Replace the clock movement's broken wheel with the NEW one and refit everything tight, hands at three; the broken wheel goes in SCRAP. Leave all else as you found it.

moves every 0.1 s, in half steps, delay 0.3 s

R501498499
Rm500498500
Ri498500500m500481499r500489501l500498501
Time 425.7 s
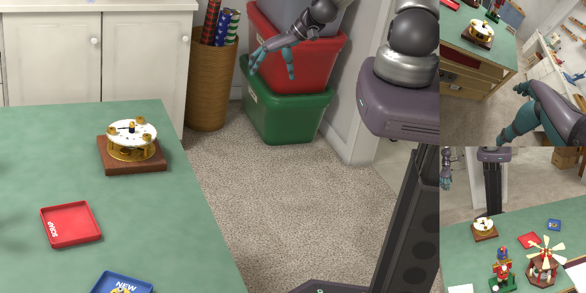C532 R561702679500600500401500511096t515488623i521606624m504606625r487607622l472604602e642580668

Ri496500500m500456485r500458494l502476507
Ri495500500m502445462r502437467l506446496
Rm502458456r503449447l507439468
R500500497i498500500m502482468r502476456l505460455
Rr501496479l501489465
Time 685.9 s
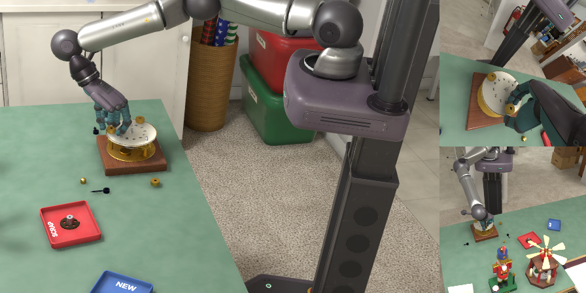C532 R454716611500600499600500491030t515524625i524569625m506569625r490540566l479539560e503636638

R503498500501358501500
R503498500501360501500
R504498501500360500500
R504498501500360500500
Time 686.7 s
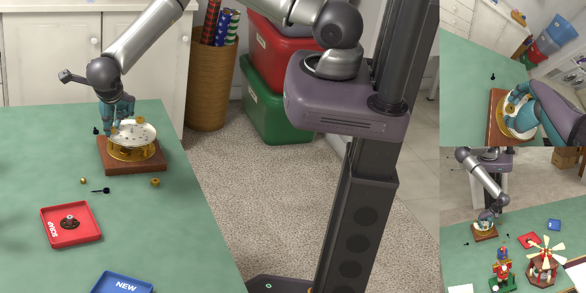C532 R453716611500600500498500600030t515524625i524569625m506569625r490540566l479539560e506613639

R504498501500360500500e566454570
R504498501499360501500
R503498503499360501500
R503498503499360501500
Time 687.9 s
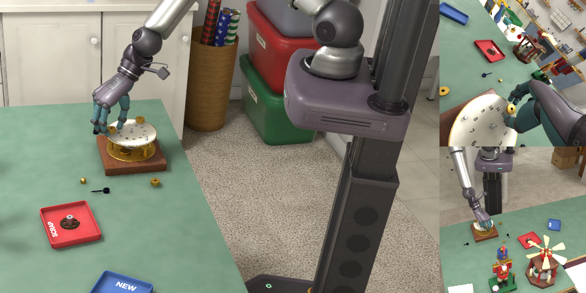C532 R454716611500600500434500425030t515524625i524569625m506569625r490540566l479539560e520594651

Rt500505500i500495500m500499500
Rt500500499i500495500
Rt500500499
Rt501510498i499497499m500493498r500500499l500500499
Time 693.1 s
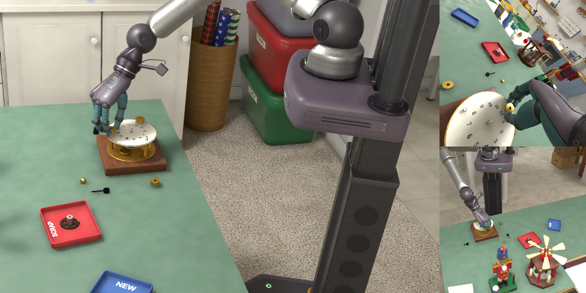C532 R453716611500600501429501430021t516529625i525565625m507565626r490543556l478542550e532613670

Rl500499503
Ri500499500
Rr500500502l500500502
R506500497r500500502
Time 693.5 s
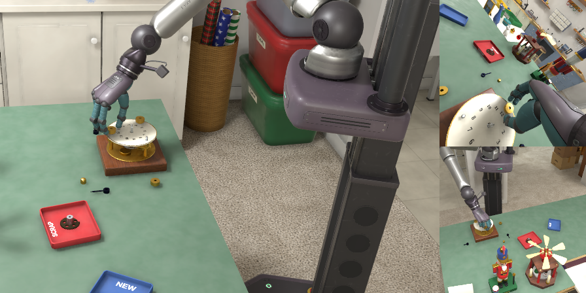C532 R453716612500600500427500432030t515525624i524569625m507569626r490540562l478540556e533612670

Rm500499500r500500502
Rr500500502l501500502
Rr500500502
hold
hold
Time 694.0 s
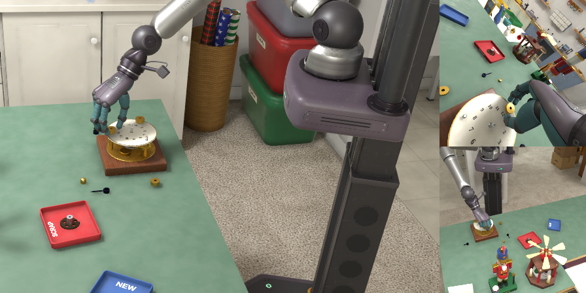C532 R454716611500600500427500432029t515525624i524569625m507569626r490540565l478540558e533612670

hold
R501500499500494500500
R501500499501460499500
R500500500501424499500
R500500503500392500500
R500498503499374501500
R503498500499362501500
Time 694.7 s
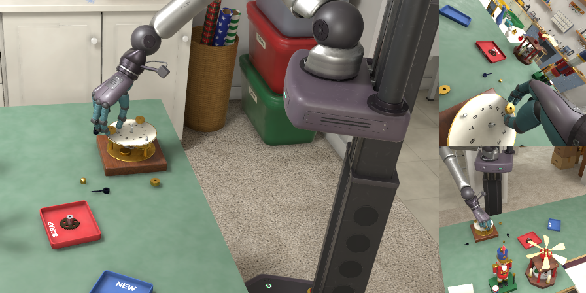C532 R454716611500600500431500427029t515525624i524568625m507569626r490540566l479540559e533615671

R503498497500358500500
R501498496499358499500
R500498497500358497500
R500498497501358499500
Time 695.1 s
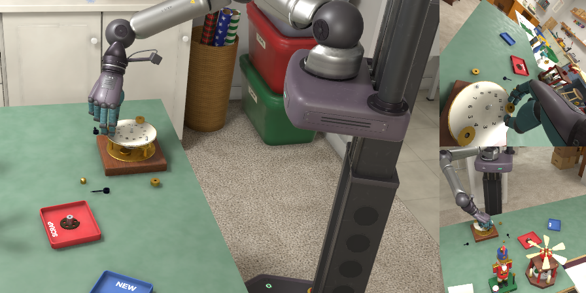C532 R454716612499600500504501400029t515525624i524568625m507569626r490540566l479540559e526637666

R500496497503358500500
R500496497503358500500
R501496499503358500500
R501496499503358500500
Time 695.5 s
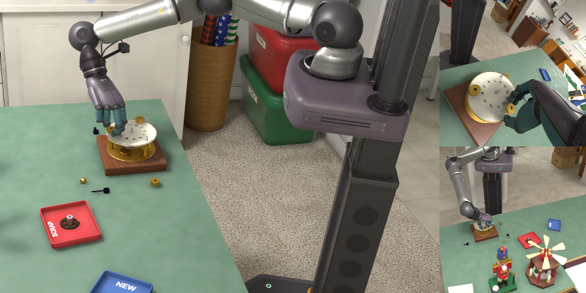C532 R454716611500600499577500436029t515525624i524568625m507569626r490540566l479540559e509638648

R500496500503358500500
R500496500503358500500
R500496500503358500500
R501496499501358501500
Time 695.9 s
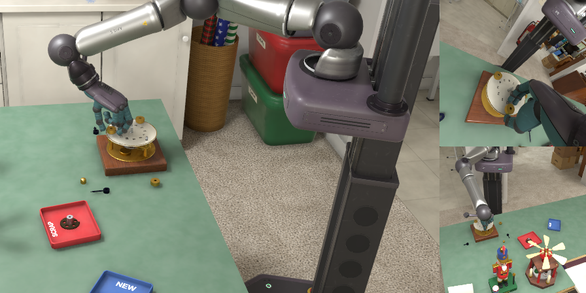C532 R454716611500600499600500503029t515525624i524568625m507569626r490540566l479540559e503635638

R503496500501358501500
R503498500500360500500e522438535
R504498501500360500500
R503498500500360500500
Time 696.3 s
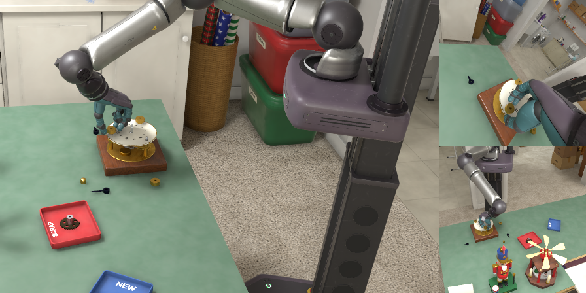C532 R453716611500600500564500577029t515525624i524568625m507569626r490540566l479540559e502626635

R504498501501360501500e546438557
R504498501501360501500
R506498500500360500500e563448570
R504498501500360500500
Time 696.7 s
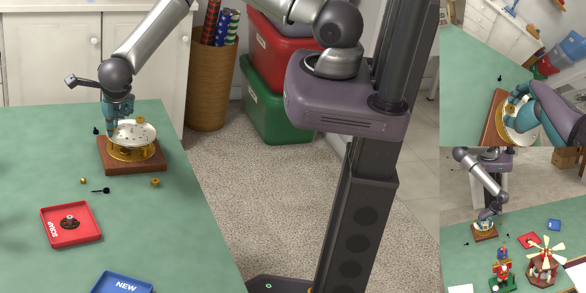C532 R453716611500600500475500597029t515525624i524568625m507569626r490540566l479540559e508612643

R504498501500360500500e571458567
R503500503499360501500
R503498503497360500500
R500498503497360500500
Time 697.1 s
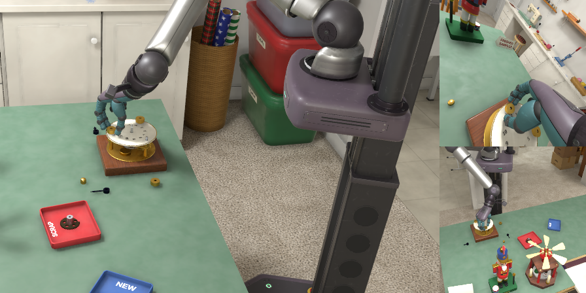C532 R454716611500600500417500556029t515525624i524568625m507569626r490540566l479540559e516606652

R497496503499360501500
R496496502499360501500
R499494504499360501500t500501500i500499500m500498500e456504450
R500496506499360499500t500504500i500495500m500494500
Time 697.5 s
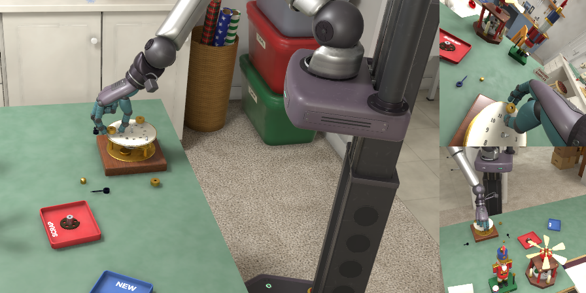C532 R454716611501600501403501476029t515525624i524568625m507569626r490540566l479540559e524597657

R499496504499360499500
R499498504500390497500t500504500i500495500m500494500
R497498503501436499500t500504500i500495500m500494499
R500498503500476500500t500504500i500495500m500499499
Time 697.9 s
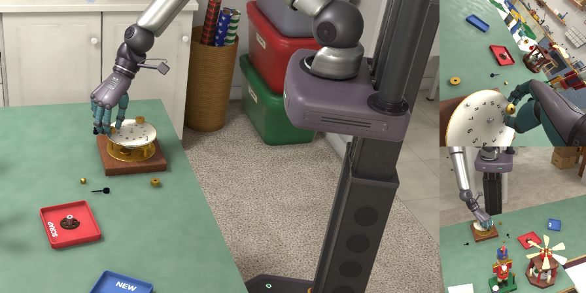C532 R454716611499600500463500407023t515527624i524566625m507565626r490540566l479540559e516597647

Rt500499500i500494500
Rt500505499i499497499m499495498
Rt501512496i499495497m499490496r500500497l500500498
R500500500500530500500t502520493i498491496m499487495
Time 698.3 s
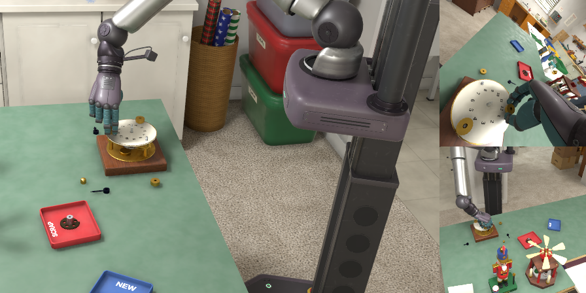C532 R454716611500600500501500400017t515530625i524561626m507563626r490540566l479540559e512601644

R499498499500574500500t502520493i498490496r500500497l501500497
R500496500500614500500t501512496i499494498m500492497r500500497
R501496499500634500500t500512496l501501498
R500498500500640500500t499514496i499493498m500492497r500500497l500500498
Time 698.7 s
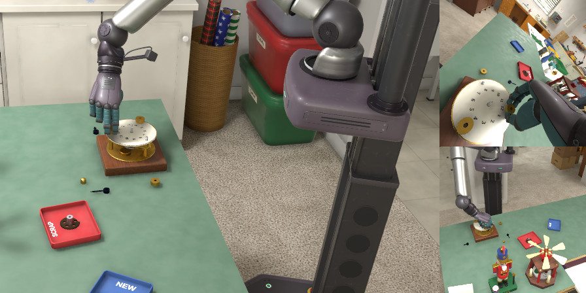C532 R454716611500600500493500400014t516532624i524560625m506561625r490540564l478540558e514600646

R501498501500642500500t500516495i498492498m500491497r500500497l500500498
R503498500501640501500t500519494i498492497m500490496l500500498e539536564
R504498501501638501500t500520493r500501497l500501498
R504498501503636500500l500501498
